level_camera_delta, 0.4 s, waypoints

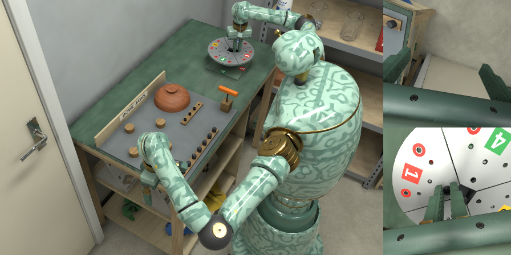R 244 1064 1505, 0 100 0, -99 0 -13, 11. L -90 1010 665, 1 100 0, -39 0 -92, 110. Base. Camera 1178, 2 74 68, 100 -2 0

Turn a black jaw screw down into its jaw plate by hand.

R500500502500562500510 L500501500500501501500 B500500500
